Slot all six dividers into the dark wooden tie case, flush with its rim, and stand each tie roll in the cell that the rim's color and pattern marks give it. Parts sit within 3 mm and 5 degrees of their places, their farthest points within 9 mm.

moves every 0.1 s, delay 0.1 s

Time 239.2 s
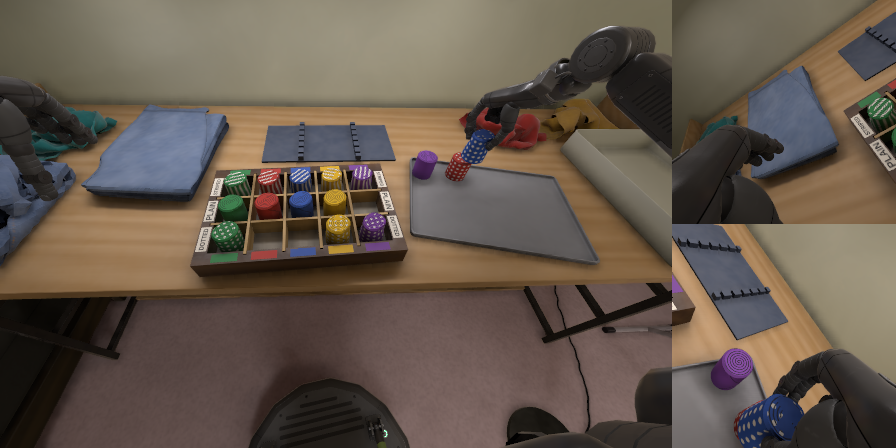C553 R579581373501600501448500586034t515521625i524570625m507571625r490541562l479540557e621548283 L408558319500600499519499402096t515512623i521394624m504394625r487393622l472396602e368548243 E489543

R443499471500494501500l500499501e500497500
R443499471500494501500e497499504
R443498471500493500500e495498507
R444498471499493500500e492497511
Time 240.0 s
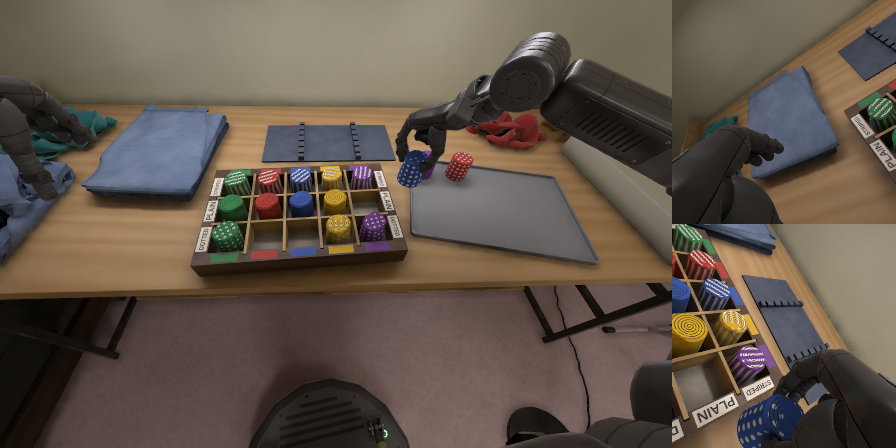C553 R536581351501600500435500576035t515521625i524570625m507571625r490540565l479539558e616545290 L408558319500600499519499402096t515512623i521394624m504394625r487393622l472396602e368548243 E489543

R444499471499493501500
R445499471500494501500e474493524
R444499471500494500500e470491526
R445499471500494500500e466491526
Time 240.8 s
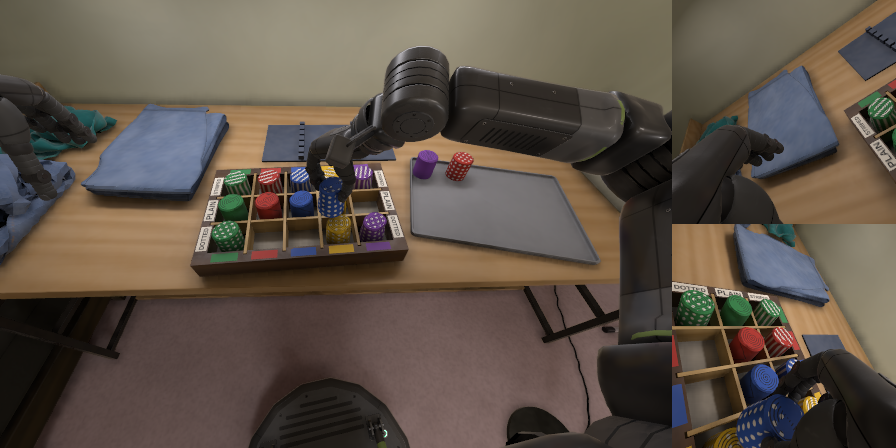C553 R497581331500600500424500565035t515521625i524570625m507571625r490540565l479539558e596541306 L409558319500600499519499402096t515512623i521394624m504394625r487393622l472396602e368548243 E489543

R466510481500497500500
R481509489
R493504495
hold
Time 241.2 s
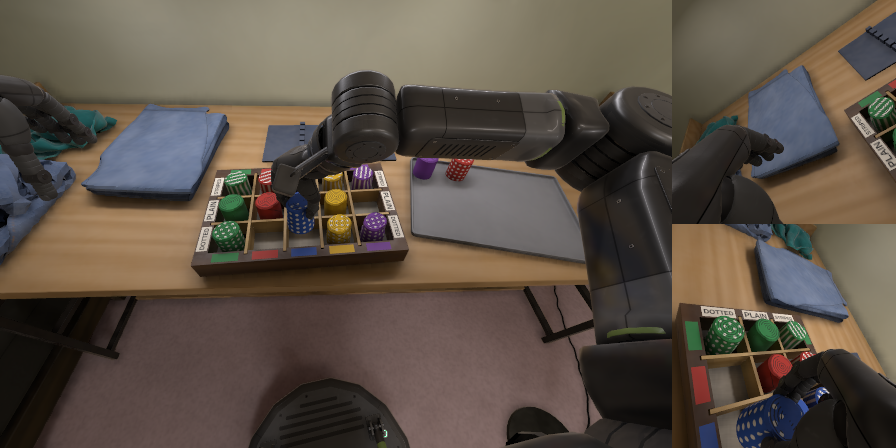C553 R484585325501600500422501562035t515521625i524570625m507571625r490540565l479539558e583541312 L409558319500600499519499402096t515512623i521394624m504394625r487393622l472396602e369548243 E489543

hold
hold
hold
hold
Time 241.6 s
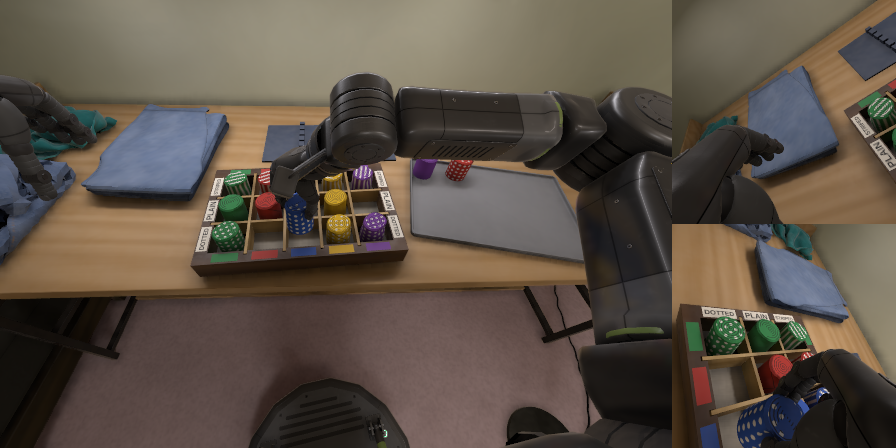C553 R484585325500600500422500563035t515521625i524570625m507571625r490540565l479539558e583541312 L409558319500600500519499402096t515512623i521394624m504394625r487393622l472396602e368548243 E489543

R502499500
hold
R502500500
hold
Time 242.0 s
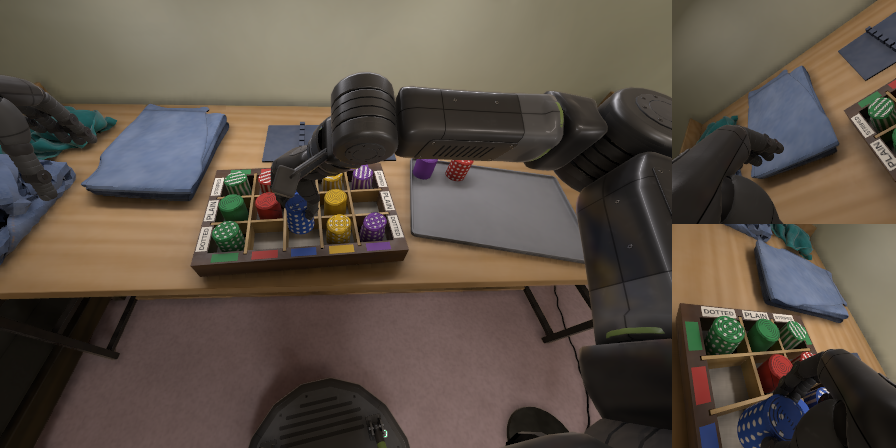C553 R485585325500600500422500563035t515521625i524570625m507571625r490540565l479539558e583541312 L409558319500600499519499402096t515512623i521394624m504394625r487393622l472396602e368548243 E489543

hold
hold
R502508499
R502518498
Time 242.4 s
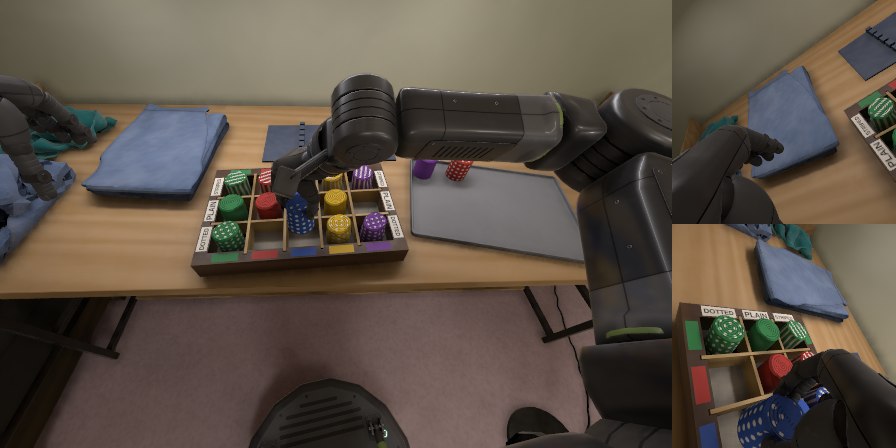C553 R485585325500600500422500563035t515521625i524570625m507571625r490540565l479539558e583541312 L409558319500600499519499402096t515512623i521394624m504394625r487393622l472396602e368548243 E489543

R502530498
R502534499
R502532499e500515501
R501522499
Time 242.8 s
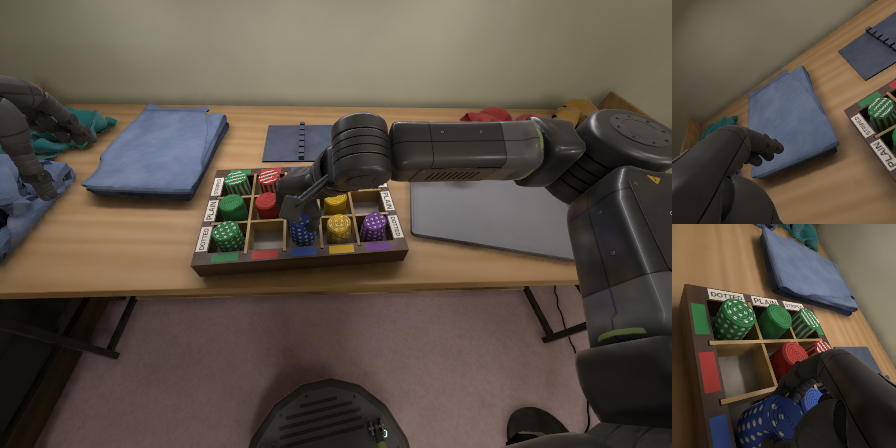C553 R485597325500600499422501563035t515521625i524570625m507571625r490540565l479539558e584547312 L409558319500600499519499402096t515512623i521394624m504394625r487393622l472396602e368548243 E489543

R501511499t500498500i500503501m500502501
R501504499501500500500t500493500i500508501m500508501r500500501l500500501
R501501499t500490500i500512500m500511500
Rm500510500
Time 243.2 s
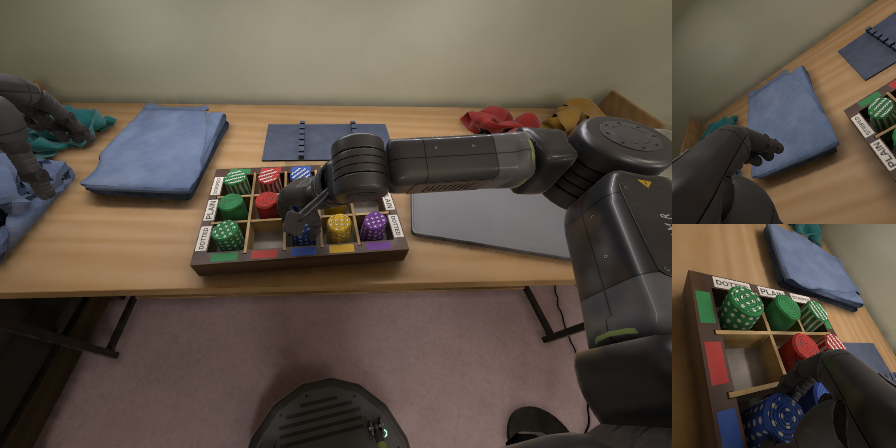C553 R485601325500600500422500563043t515517625i524575626m507576626r490540565l479539559e584549312 L409557319500600499519499402096t515512623i521394624m504394625r487393622l472396602e368547243 E489543

hold
hold
Ri500503500
R501494500i500504500
R501485500
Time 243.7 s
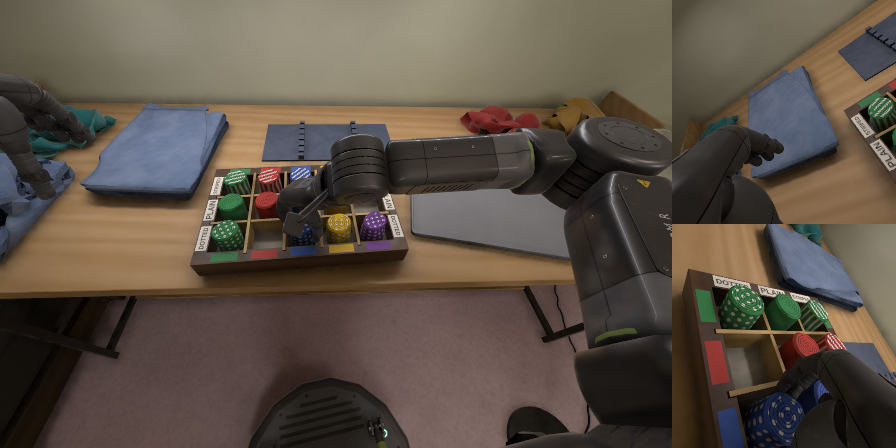C553 R485601325501600500422500563056t515511625i523581625m507583626r490540566l479539559e584549313 L409557319500600500519499402096t515512623i521394624m504394625r487393622l472396602e368547243 E489543

R505473502
R513463506i500499500
R527465514500501500500
R542479523
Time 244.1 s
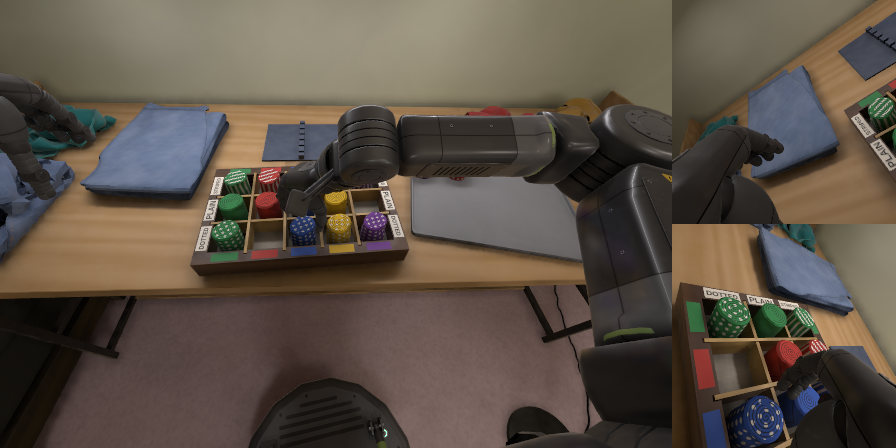C553 R489589327500600501422500563058t515511625i524583625m507583626r490540566l479539559e588544310 L409557319500600499519499402096t515512623i521394624m504394625r487393622l472396602e369547243 E489543

R552494529499502500500e543501477
R556499531e543503474
R556499531500502500500e538503474
R555499530e533505475
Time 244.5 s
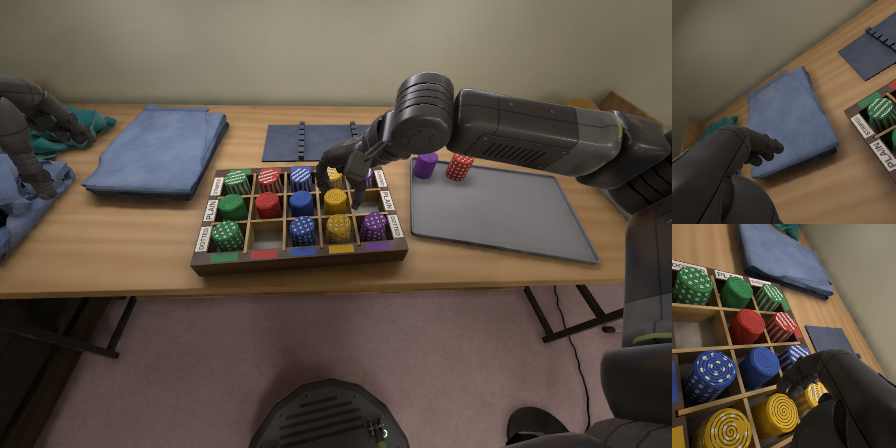C553 R509588339500600500424500564057t515511625i524583625m507583626r490540566l479539559e603545301 L409558319500600500519499402096t515512623i521394624m504394625r487393622l472396602e368548243 E489543

R555499531e529506476
R554499531500501500500e523505479
R555499531500502500500e522505479
R555499531e517505483
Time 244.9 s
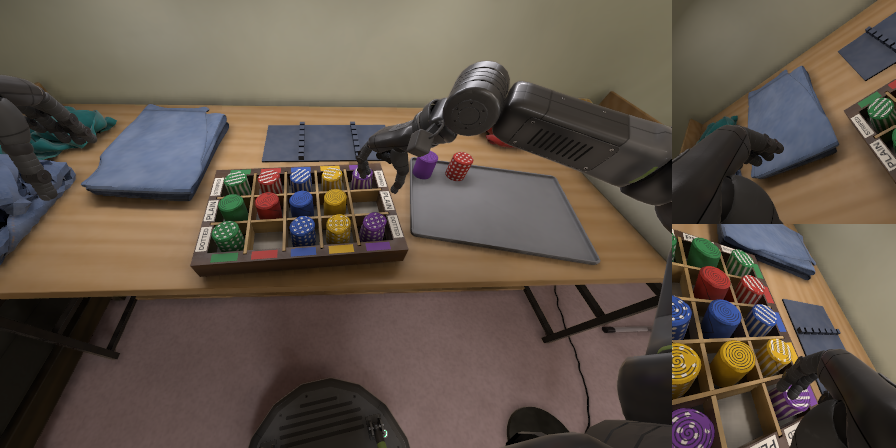C553 R530588351500600500425500566057t515511625i524583625m507583626r490540566l479539559e613547293 L408558319500600500519499402096t515512623i521394624m504394625r487393622l472396602e368548243 E489543

R554498530501502500500e513505486
R554498531e509503490
R554498531e507501491
R554499530500501499500
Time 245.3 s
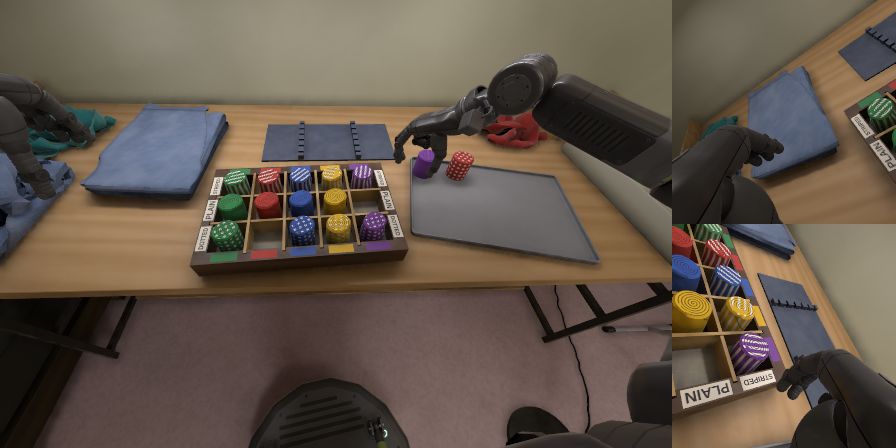C553 R547587361500600500426500567057t515511625i524583625m507583626r490540566l479539559e617548288 L409557319500600500519499402096t515512623i521394624m504394625r487393622l472396602e368547243 E489543

R554499530500502499500
R554500530
R553501530500502500500
R552505529
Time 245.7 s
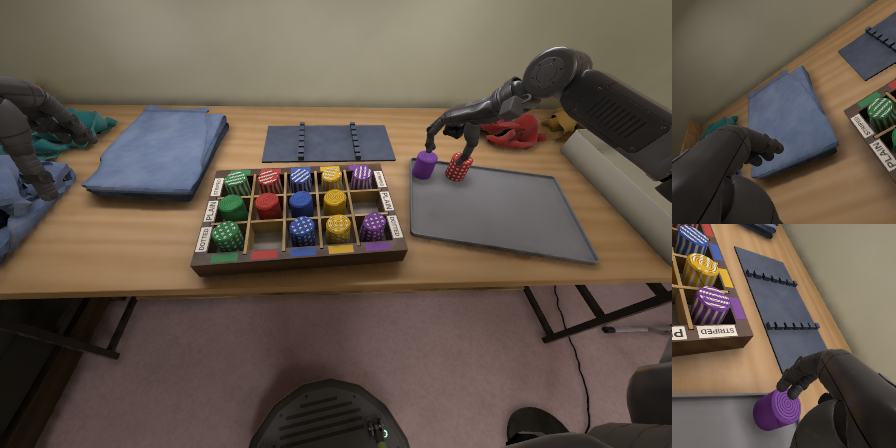C553 R568588373500600500427500568057t515511625i524583625m507583626r490540566l479539559e618549288 L408558319500600500519499402096t515512623i521394624m504394625r487393622l472396602e368548243 E489543

R544508525
R533512518
R519509510
R508505504
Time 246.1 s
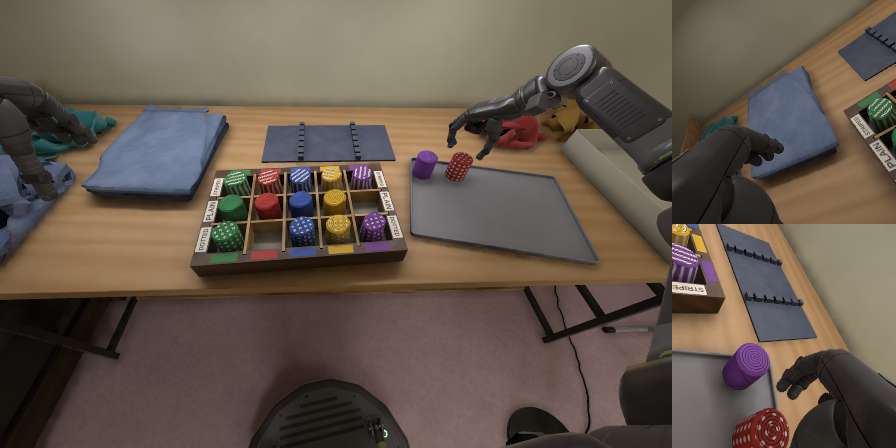C553 R583592382500600499428500569057t515511625i524583625m507583626r490540566l479539559e614551292 L408558319500600499519499402096t515512623i521394624m504394625r487393622l472396602e368548243 E489543

hold
R499498499
hold
hold
hold
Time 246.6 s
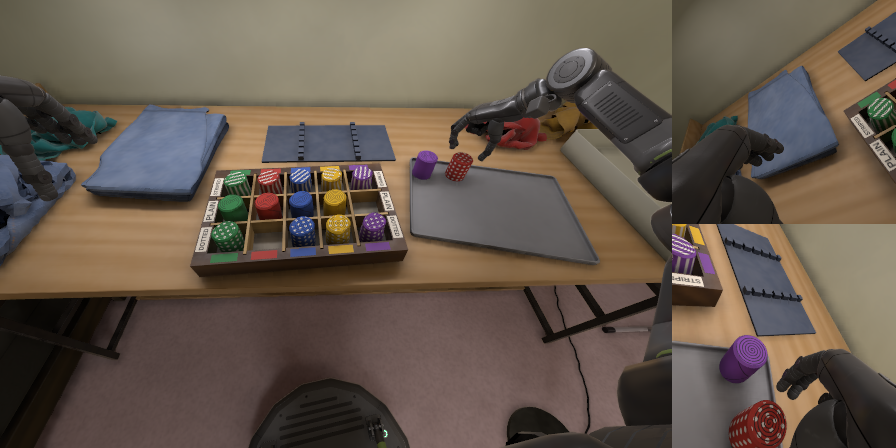C553 R585593383500600500428500569057t515511625i524583625m507583626r490540566l479539559e614552292 L408558319500600499519499402096t515512623i521394624m504394625r487393622l472396602e368548243 E489543

R499498499e500496500
R498498499
hold
hold
hold
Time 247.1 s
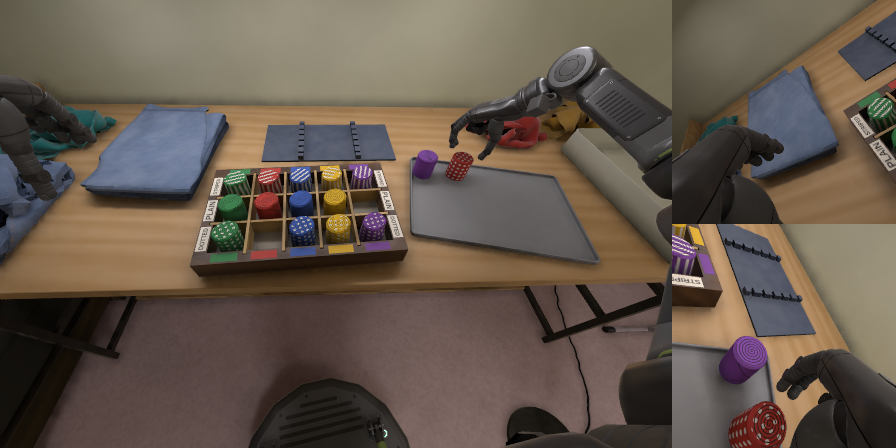C553 R584592383500600500428500569057t515511625i524583625m507583626r490540566l479539559e614550292 L408557319500600499519499402096t515512623i521394624m504394625r487393622l472396602e368548243 E489543

R500504499
R500509499
R501516500
R501518500
R500517500
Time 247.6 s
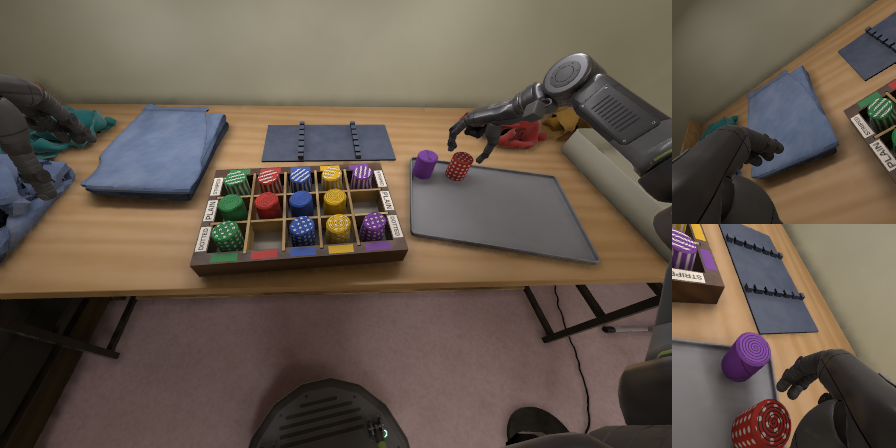C553 R584596383500600500428500569057t515511625i524583625m507583626r490540566l479539559e614552292 L408557319500600499519499402096t515512623i521394624m504394625r487393622l472396602e368548243 E489543

R499513499t500502500i500497500m500497500
R499508499t500508500i500492500m500491500
Rt500501500i500499500m500499500
R500500499t500504499i500499500m500498499r500500499l500500499
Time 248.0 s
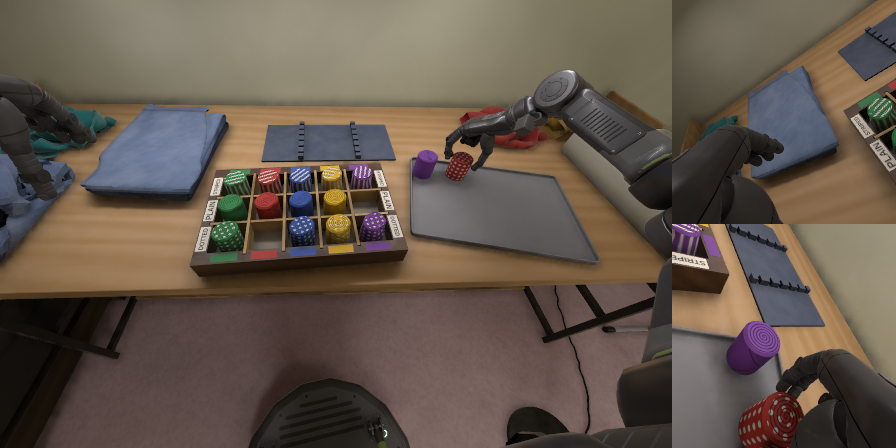C553 R584602383500600500428500569049t515515625i524578625m507578626r490540566l479539559e614554292 L408557319500600499519499402096t515512623i521394624m504394625r487393622l472396602e368548243 E489543

Rt500502500i500496500m500496500r500500501l501500500
Rt500504500i500495500
Rt500504500i500495500r500500501
Rt500505500i500497500m500497500
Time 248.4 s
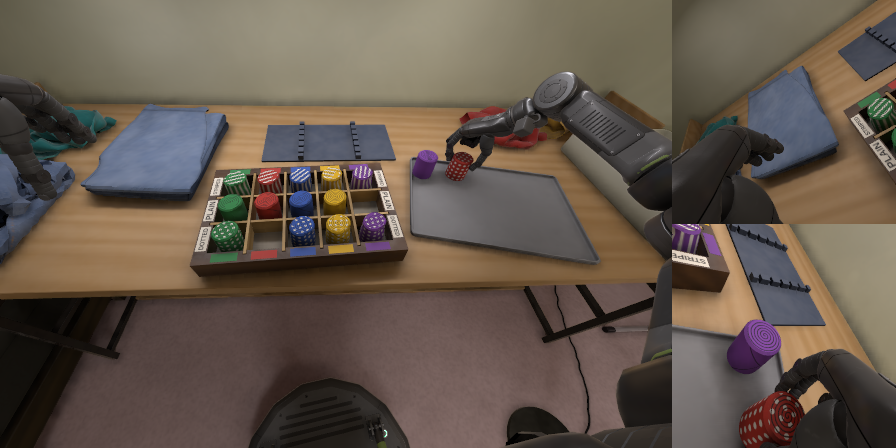C553 R585602383500600500428500569044t515516624i524576625m507576626r490540566l479539559e614554292 L408557319500600499519499402096t515512623i521394624m504394625r487393622l472396602e368548243 E489543

Rt500503500m500497499r500500499
Rt500503500i500498500r500500497l500500498
Rt500503499i500497499m500497499
Rt500504499r500500497l500500498
Ri500498500m500497500r500501498l500501498
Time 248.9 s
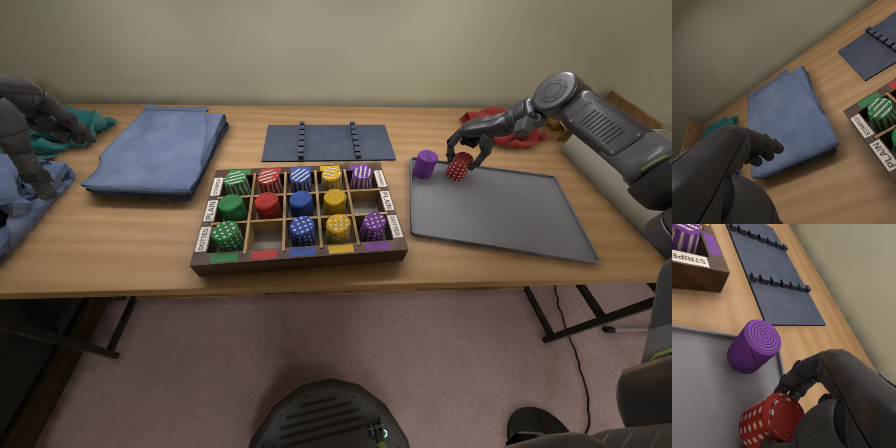C553 R585602383500600500428500569036t515520624i524572625m507572625r490540563l479539557e614554292 L408557319500600499519499402096t515512623i521394624m504394625r487393622l472396602e368548243 E489543

R499494499r500501498
R499484499
R499469499i500498500
R499452499
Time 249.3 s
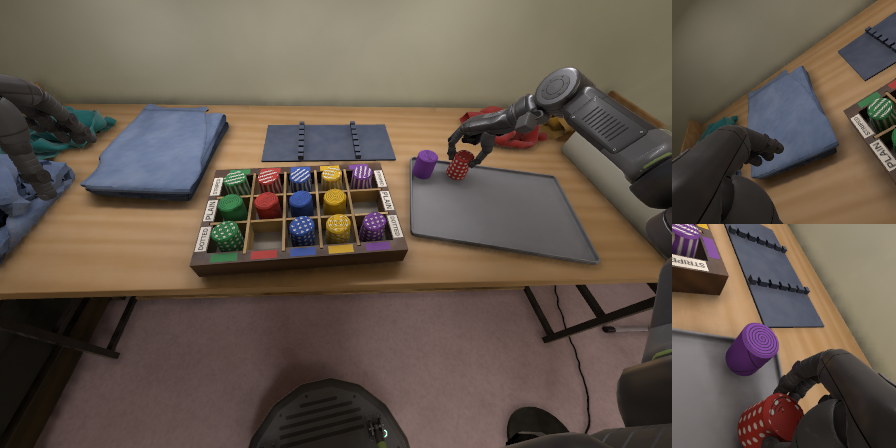C553 R584597383500600500428500569035t515521624i524571625m507571625r490541562l478540556e614553292 L408557319500600499519499402096t515512623i521394624m504394625r487393622l472396602e368548243 E489543

R491448494e500480499
R475455486r500500501
R460472478500499500500t500501500l501500501
R449485473
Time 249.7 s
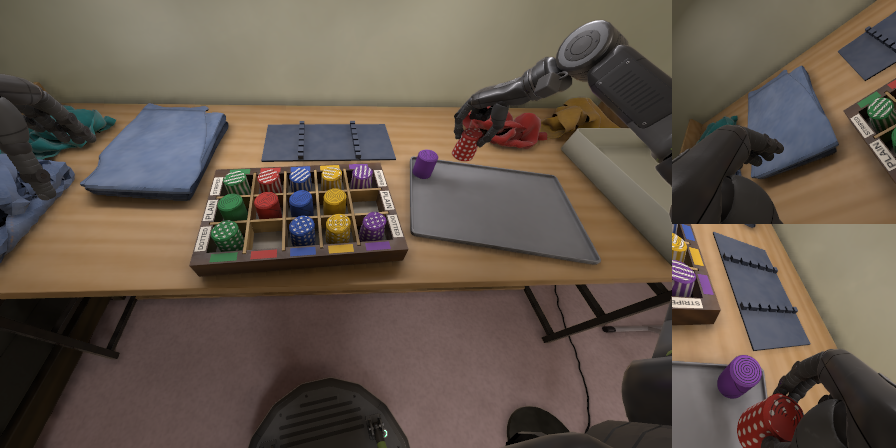C553 R577581379500600500428500569034t515521624i524571625m507570625r490541562l479540556e615547291 L409557319500600499519499402096t515512623i521394624m504394625r487393622l472396602e368548243 E489543

R445495471500499500500r500500501l500499501
R443499470500499500500r500500501l500499501
R444500471500499500500t500501500e498496502
R443499470500498500500r500500501e495494505
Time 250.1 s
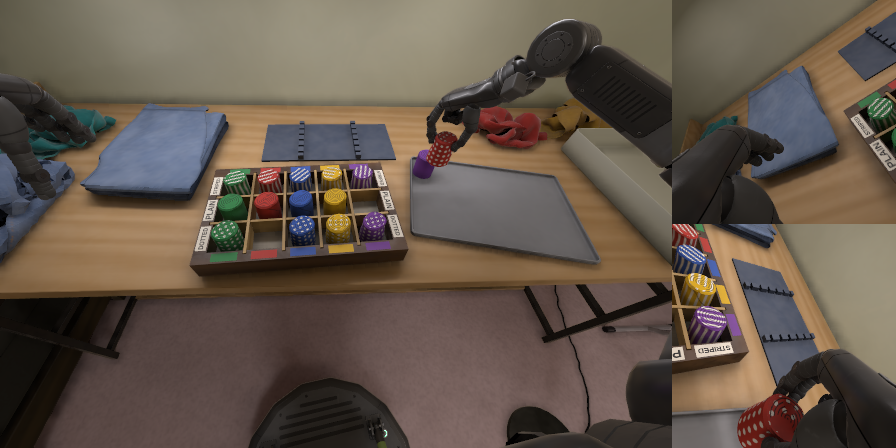C553 R559580370501600500427500568035t515521624i524571625m507570625r490541563l479539557e616547289 L409557319500600499519499402096t515512623i521394624m504394625r487393622l472396602e368548243 E489543

R442498470l500500501e492493508
R443499470
R444499471500499501500
R444499471
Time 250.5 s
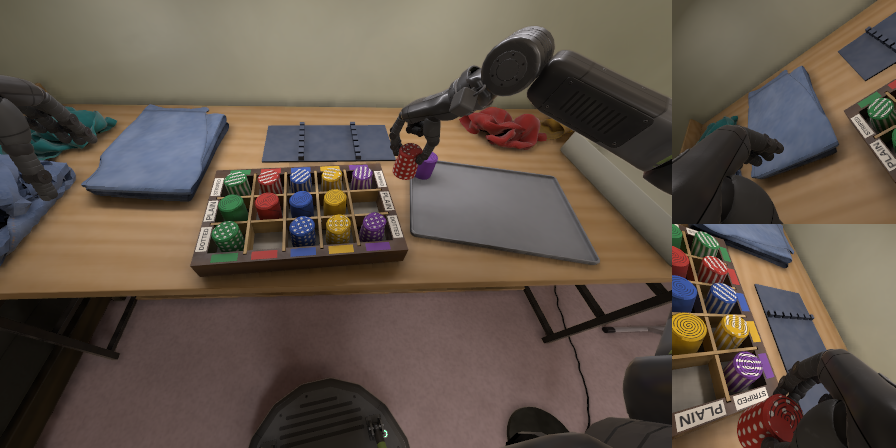C553 R535581358501600500426500567035t515521624i524571625m507570625r490541564l478539558e612545293 L408558319500600499519499402096t515512623i521394624m504394625r487393622l472396602e368548243 E489543

R443499470500498501500e479494519
R444499470e476491520
R444499470500498500500
R444498470r500500501
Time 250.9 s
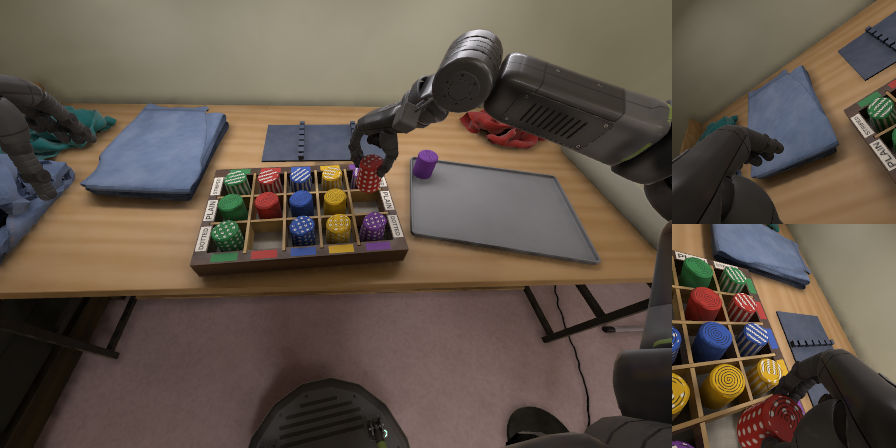C553 R516581348500600500424500566035t515521624i524571625m507570625r490541564l478539558e606542298 L409558319500600499519499402096t515512623i521394624m504394625r487393622l472396602e368548243 E489543

R444499471
R444499471500499501500e458492523
R445499471e455490521
R445499470500498500500e453489519
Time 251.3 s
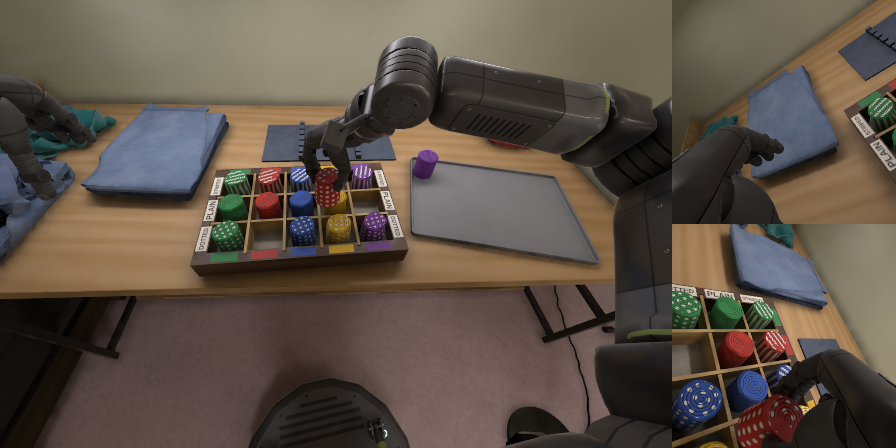C553 R492581336500600500423500564035t515521624i524571625m507570625r490541565l478539558e589538309 L409557319500600499519499402096t515512623i521394624m504394625r487393622l472396602e368548243 E489543

R445501470e450491517
R447504472
R454507475500499501500
R466510482
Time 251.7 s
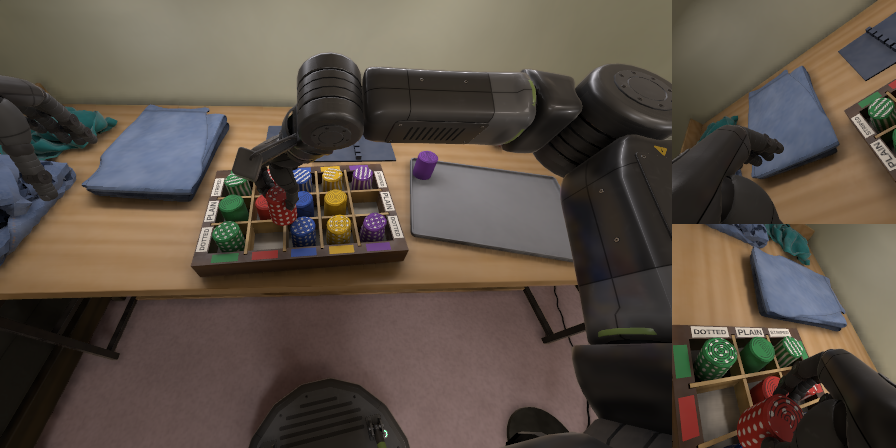C553 R474582327501600500423500563035t515521624i524571625m507570625r490541565l478539558e574536314 L409558319500600500519500402096t515512623i521394624m504394625r487393622l472396602e368548243 E489543

R481508489
R493504495
hold
hold
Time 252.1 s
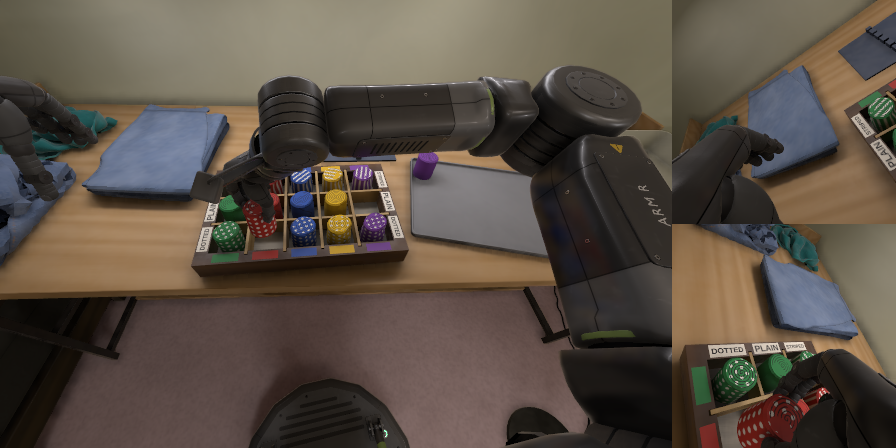C553 R466585323500600500422500563035t515521624i524571625m507570625r490541565l478539558e565538316 L409558319500600499519499402096t515512623i521394624m504394625r487393622l472396602e368548243 E489543

hold
hold
hold
R502499499
